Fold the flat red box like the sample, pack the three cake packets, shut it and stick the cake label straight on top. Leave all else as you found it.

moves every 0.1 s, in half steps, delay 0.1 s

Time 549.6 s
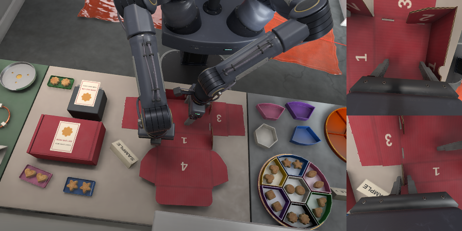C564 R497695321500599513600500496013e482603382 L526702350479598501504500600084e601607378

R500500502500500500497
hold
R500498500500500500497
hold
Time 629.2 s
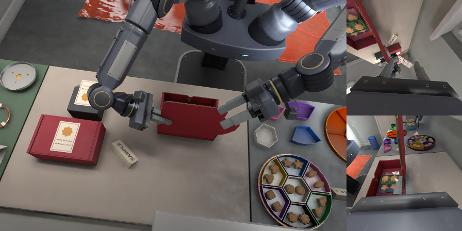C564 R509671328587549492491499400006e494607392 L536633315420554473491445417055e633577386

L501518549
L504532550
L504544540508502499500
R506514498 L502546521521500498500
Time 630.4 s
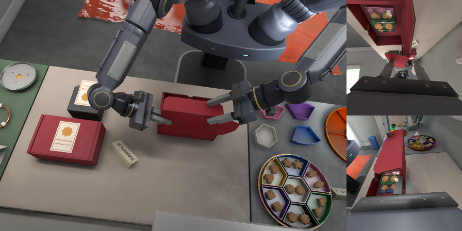C564 R509671327587549492491500400006e494607392 L535654325423564504489493401056e627584379

L505534481521500498460
L508526499508498499460
L512522512501498497460
L513518516499500498467
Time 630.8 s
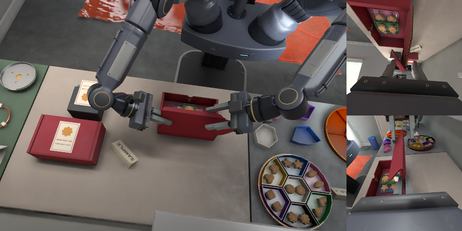C564 R509671327587549492491499400006e494607392 L536658325423564508490500401033e625588376

L513514510
hold
L510510502501500497493
hold
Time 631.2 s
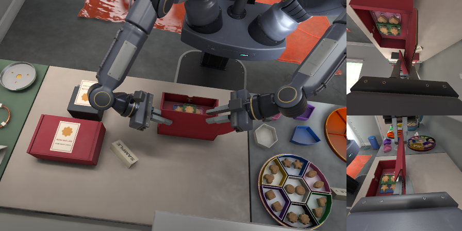C564 R509671328587549492492499400006e494607392 L536659326423564508489499401017e626588376

L510510509501498497538
L510510520
L529502518
L560492507
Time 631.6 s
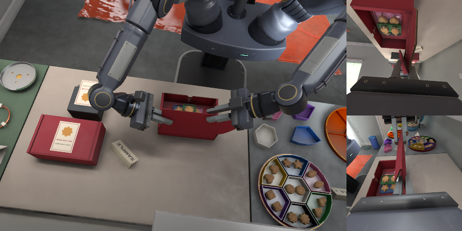C564 R510671328587548494494498400007e494607392 L539659328423564507491499400022e628586377

L587480496502496499500
L596470486502486504500
L582472474500480506500
L561478455499476507500
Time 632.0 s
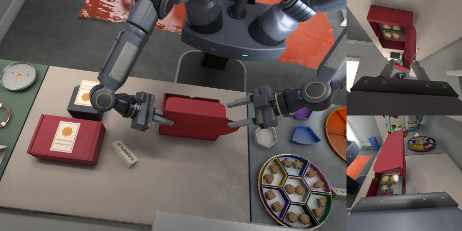C564 R510671327587548492492499400006e494607392 L556654325421561500499499400055e640581383

L546484433499472509500
L532492421499470509500
L520514433498470510500
L508546462498472510500
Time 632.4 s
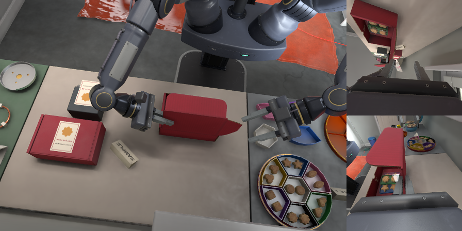C564 R510671327587548492491499400006e494607392 L563653310419556482521499402055e644583381

L502570488498472510500e537538474
L498578505498472510500
L500562511499476507500
L499530509
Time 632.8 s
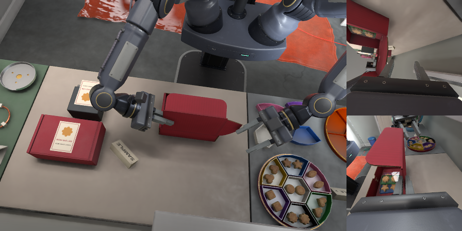C564 R510671327587548492491499400006e494607392 L563668309421550466540500408055e653593375

hold
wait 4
L498498501
hold
hold
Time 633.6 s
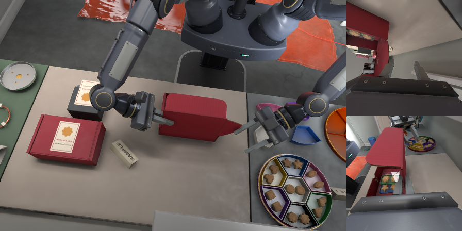C564 R510671327587548492491499400006e494607392 L563669309421550465541500409055e654593375

L508506514
L514510529500502500500
L503508538
L483502542500502500500
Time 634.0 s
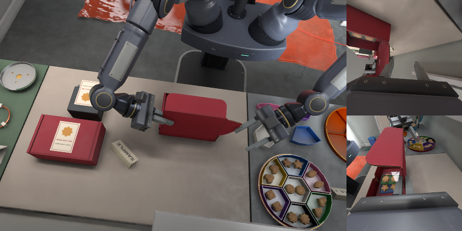C564 R510671327587548492492499400006e494607392 L565670312421550465540500408055e658594376

L471500538500510500500
L463500531500518500500
L460498523500526500500
L456498519500532500500
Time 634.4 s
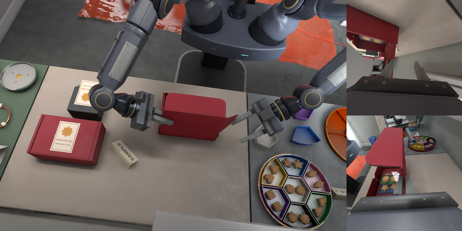C564 R510671327587548493492499400006e494607392 L560671319418550472532500405055e654593375

L456498514500534500500
L458498513501534502500
L460498508501532502500
L461498506500532500485
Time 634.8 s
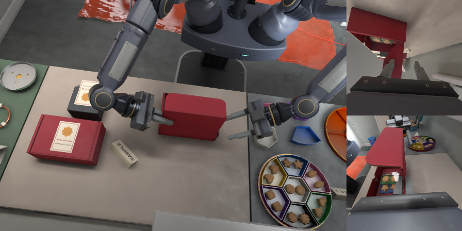C564 R510671327587548493492499400006e494607392 L552671322413550493508500400055e644595371

L457498512499528498500
L455500517500520500460
L468500511500512500460
L487500501500504500462
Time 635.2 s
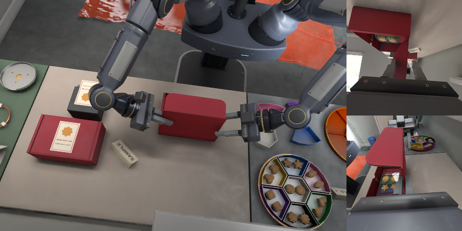C564 R510671327587548492491499400006e494607392 L543671324414550510489500401031e637599368

L497498493
L498498496
hold
hold
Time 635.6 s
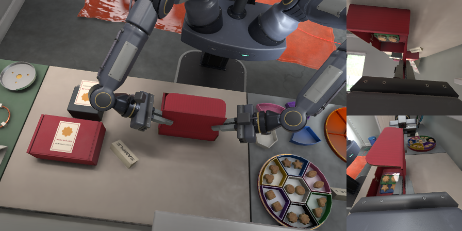C564 R510671327587548493492500400006e494607392 L543671323414550511488500401006e636599368

hold
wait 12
R497514503502502504520 L499498498500498500521
hold
hold
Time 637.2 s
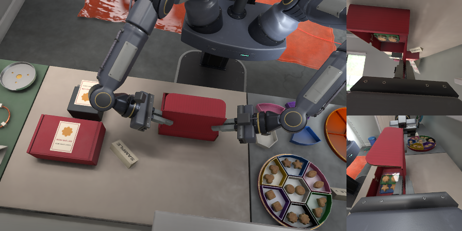C564 R509671327587548492491499400006e494607392 L543670323414550511487500401006e636600368

hold
hold
L500498504500498500500
R503496503499500503534 L500500504500498500534
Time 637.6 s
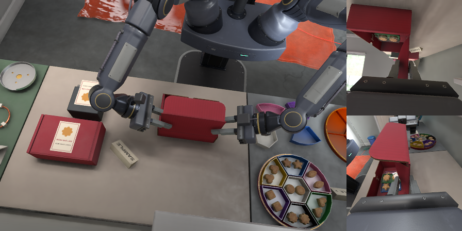C564 R509673327586550492491500400026e494607392 L542670323414550510488500401027e636599368

R508488508500502500500 L501500513
R508482514500504500500 L504500520
R499486522500504500500 L510498524
R485494526 L520498522
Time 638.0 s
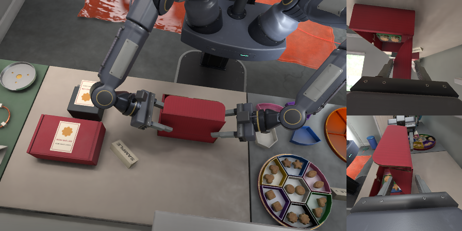C564 R510670330586550490489500401060e495602394 L543670326414550510489500401061e638597369

R471500523 L534500514
R459500517 L545500505
R446500512 L558498497
R441502514499500503510 L563496495502502499492
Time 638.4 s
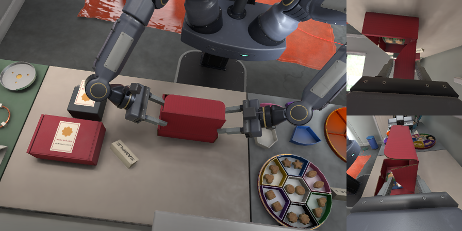C564 R501671334586550490488500401060e490604396 L552670327414550509489500401061e644595371

R457514533503500516500 L552478494514502496500
R479526552504500531500 L537460489527502493500
R506540552503500538500 L513446490533502491500
R522550541504500540500e555446507 L498444490535502490500
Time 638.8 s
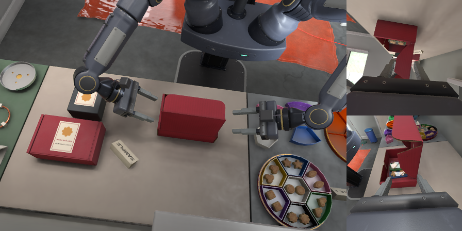C564 R496677342575565491488500401070e493596400 L560663325417552519488517402053e643593373

R528544525506500539500 L488444492533502491500
R525534513504500535500 L484444494533502491500
R516518506503500523500 L482446494533500491500
L482454494531500491500
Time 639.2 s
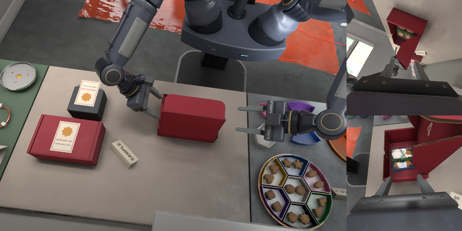C564 R500684346559581493488500401070e504588400 L558652323420551532489539409053e635595371

R501500502 L488474498520500496500
L496492502508500499500
hold
hold
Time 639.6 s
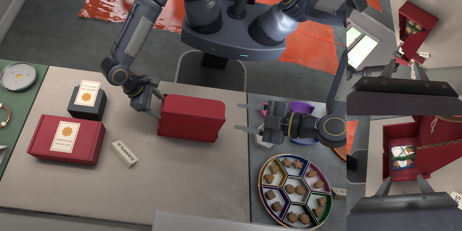C564 R501684346557582493488500401070e504588400 L556648323422550538490550414053e632597369

R501498502 L501498502
hold
L503498501
hold
L503498503
hold
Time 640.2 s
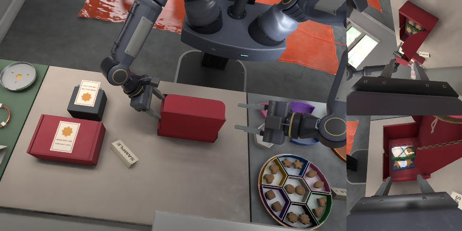C564 R500684346557582493488500401070e504588400 L556648322422550538490550414053e633597369

L501498502
hold
R497504499 L484502503
R493514494 L451506503504500500500
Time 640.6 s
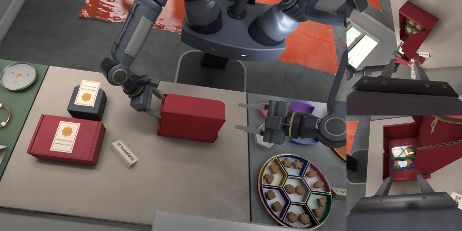C564 R500685346557582493488500401070e504588400 L554648323422549538490550414053e632597369

R491522493500498500500 L426508505506500500500
R494522496 L418506511
R498514501 L421502514
R501508502 L424500515
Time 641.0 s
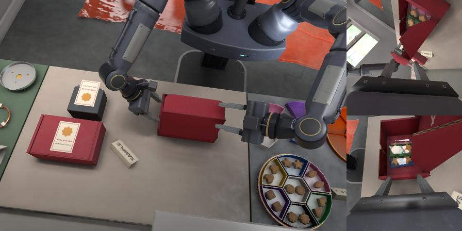C564 R499688345558581493489500401070e502592398 L538649324422549539490553416053e622601367

L440506523496500502500
L475512539490500502500
L501516549481500501500
L509518553477500501500
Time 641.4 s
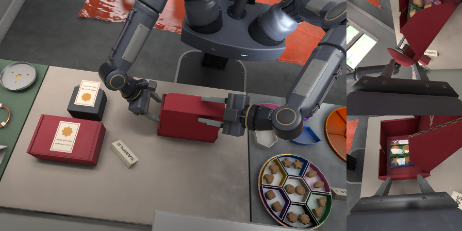C564 R499688345558581493489500401070e502592398 L531652333422552534490544411053e621596370

L508524551475500502500
L508532549471500503500
L507536543467500503500
L505538537467500503500
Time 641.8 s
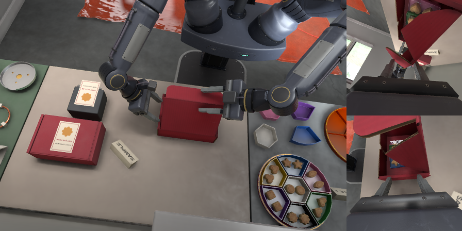C564 R499688345558581493489500401070e502592398 L532658341420555523489525404053e627588376

L504538531467500503500
L505540526467500503500
L505540522467500503500
L503542518467500503497
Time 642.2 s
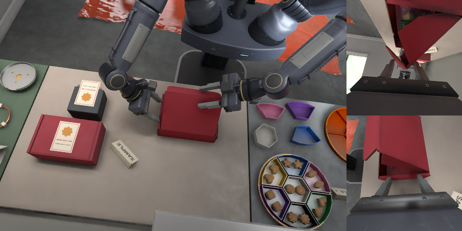C564 R499688345558581493489500401070e502592398 L533667348418557507489496401053e633587377

L503544512467500503500
L502548510467500503500
L501544508468500502500
L502542510471500503500
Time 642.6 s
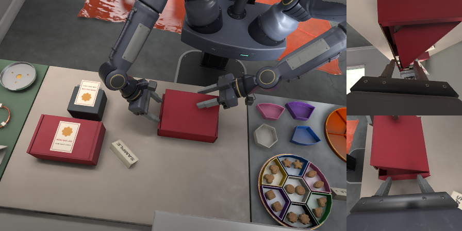C564 R499688344558581493489499401070e502592398 L533677351417555494488471405050e642597370

L502532510487498501500
L502518510513498499500
L501508513529500497500
L502510521535500496503
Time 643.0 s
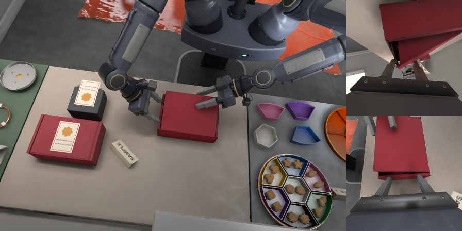C564 R499688344558581493489499401070e502592398 L533681353417556497489478403050e643601368

L503516527535500496500
L503522529535500496500
L503522523528500495500
L501520513
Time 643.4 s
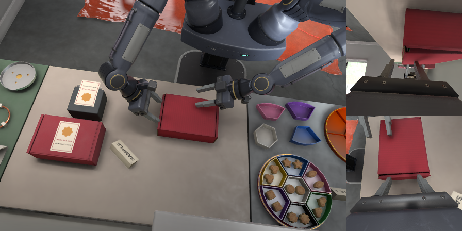C564 R499688344558581493489499401070e502592398 L534685358419557510489502401053e636598369

L500516506
L502508506
L502508506
L502508504502498499500
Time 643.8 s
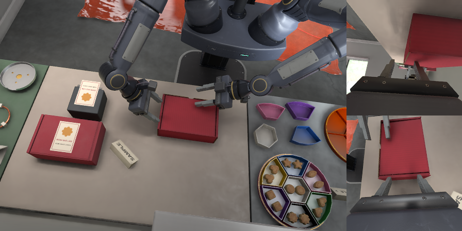C564 R499688344558581493489499401070e502592398 L534686359419557511488502401053e636599368

hold
hold
hold
R482474508496504510500 L505476496500500494477
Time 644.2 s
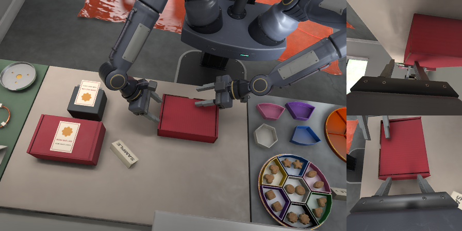C564 R499688344558581493489499401070e502592398 L534686359418557511489503401053e637599368

R458444518486506519462 L508446484499502487500
R435442536479508522500 L518440460497502488500
R417466550475510523500 L530460433495502489500
R410484555472510527500 L535480418495502489500
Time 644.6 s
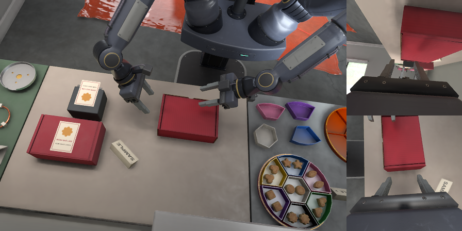C564 R486679351544587478485483403058e501580410 L538676350423564511488502401039e631587377

R407490558472510527500 L534486421495502489500
R409494558474508526500 L528492438497500488500
R406494559472510527500e478478557 L523494451495500489500
R409494558472510527500 L510498476
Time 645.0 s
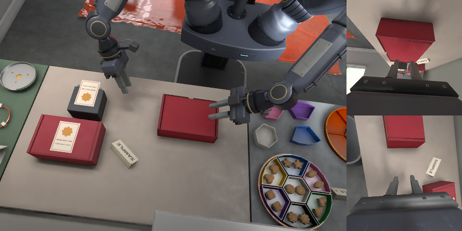C564 R465678363525587457483460410032e496573425 L544674336429570509487500401030e627586377

R408494560473510529500 L504500494499500498500
R409494558474510526500 L503500501
R411492557474508526500
R420494551472508527500
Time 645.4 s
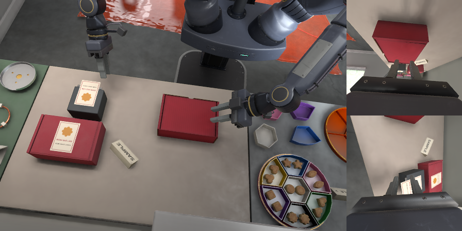C564 R445676376504579439487440421032e490572437 L544674335430571509487500401030e627586377

R434496543474508526500
R461496525485506517500
R489496509
R501496502498500501500
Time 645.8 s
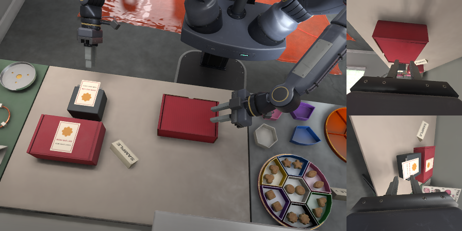C564 R436676382492571430492430430032e486573441 L544674335430571509487500401030e627586377

hold
hold
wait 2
R504498498
hold
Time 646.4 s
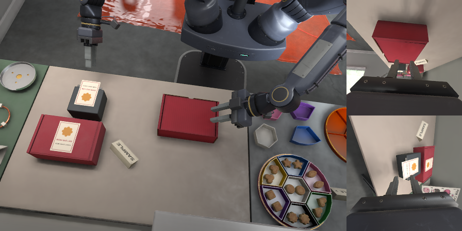C564 R436676382492571430492429430032e486573441 L544674335430571509487500401030e627586377

R504498500
hold
hold
hold
R499514483
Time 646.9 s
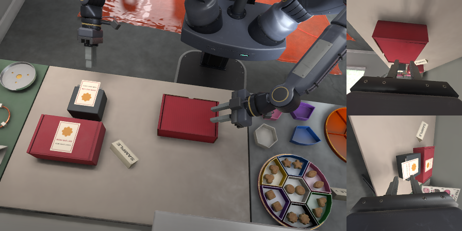C564 R436676381492571430492429430032e486573441 L544674335430571509487500401030e627586377

R497532467
R496540458
R497536462
R498528470
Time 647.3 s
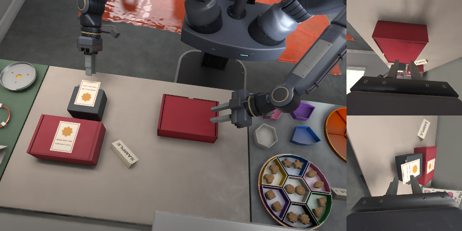C564 R435683374492571430492429430032e481579434 L544674335430571509487500401030e627586377

R500520478500500500468
R501506487
R501492491
R500486494
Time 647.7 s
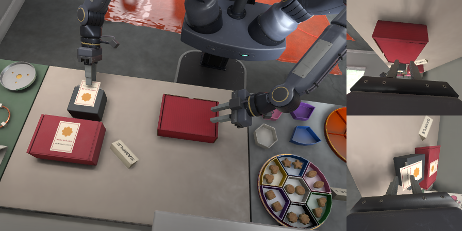C564 R435687370493571430492429430020e480581431 L544674335430571509487500401030e627586377

R500486494
R501502497
R502510504
R502502504
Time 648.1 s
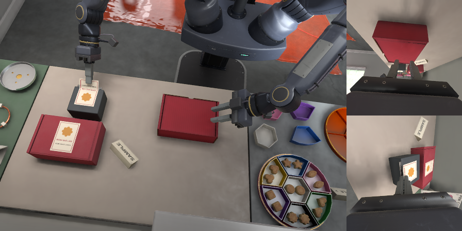C564 R434683368492569428492428431000e481580432 L544674335430571509487500401030e627586377

R503492501
R502480499
R500470496
R501464493
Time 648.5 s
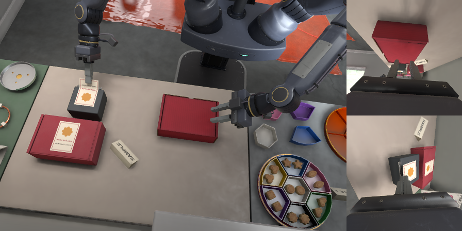C564 R434681368492571430492429430000e483578433 L544674335430571509487500401030e627586377

R502458490
R502440490
R510424492
R539428486
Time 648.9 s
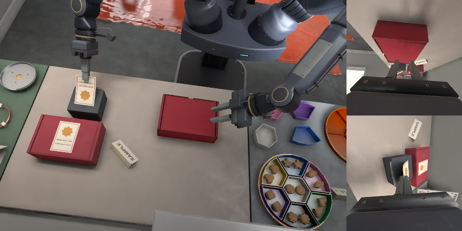C564 R434670366492571430492429430000e489573437 L544674335430571509487500401030e627586377

R572448481
R592472476
R600490475
R604498474
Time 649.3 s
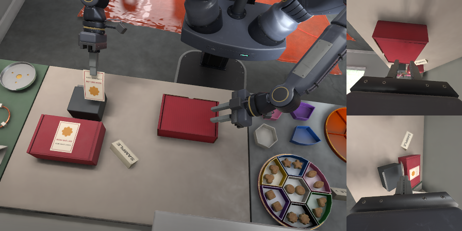C564 R450661361492571430492429430000e497566444 L544674335430571509487500401030e627586377

R607498475
R607498475
R607498475
R603498476
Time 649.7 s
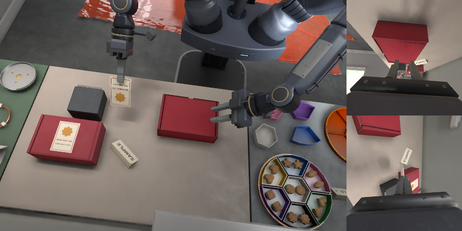C564 R472661355492571430492429430000e501564448 L544674335430571509487500401030e627586377

R605498475
R605498475
R605498475e499504481
R605498475500502500500e500506474
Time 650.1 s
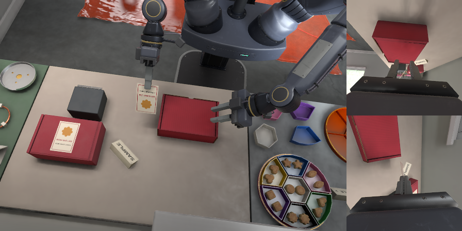C564 R495661350492571430492429430000e502564446 L544674335430571509487500401030e627586377

R605498475
R604498474
R600500475
R583510480
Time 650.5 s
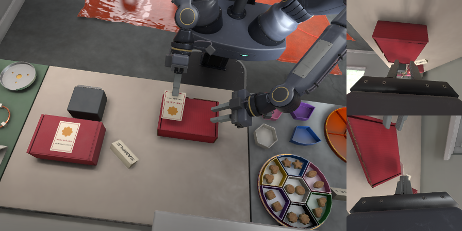C564 R517661344491571430491430429000e505565437 L544674335430571509487500401030e627586377

R557518487
R530512494
hold
R501498502
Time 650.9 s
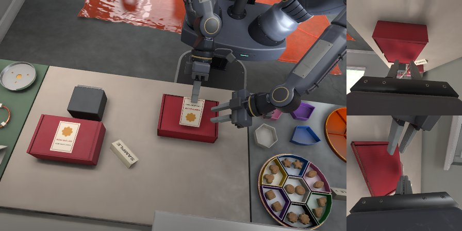C564 R527663341491571430491430430000e507566431 L544674335430571509487500401030e627586377

hold
hold
hold
R499500503
R497500503
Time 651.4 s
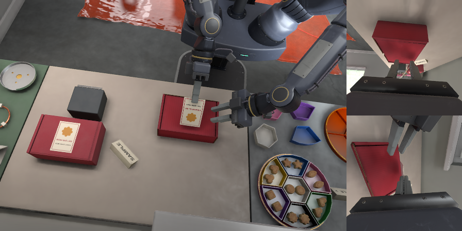C564 R527663341491571430491430430000e507566431 L544674335430571509487500401030e627586377

hold
hold
hold
R500518500
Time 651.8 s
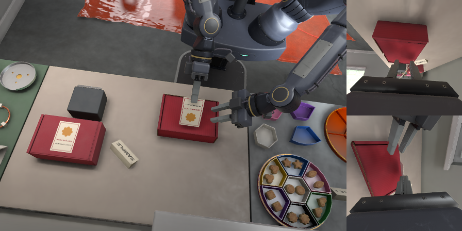C564 R527664341491571430491430430000e507566431 L544674335430571509487500401030e627586377

R501536502
R502538510
R501534519
R504532524
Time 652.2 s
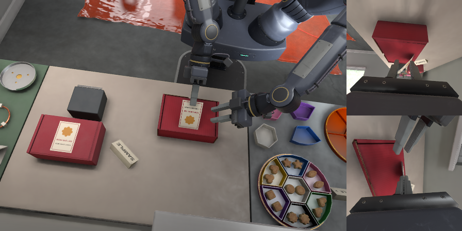C564 R527672344491571430491430430000e505569426 L544674335430571509487500401030e627586377

R504532524 L494500502
R503532523 L467508505
R502532521 L438516507
R501536519 L421522509
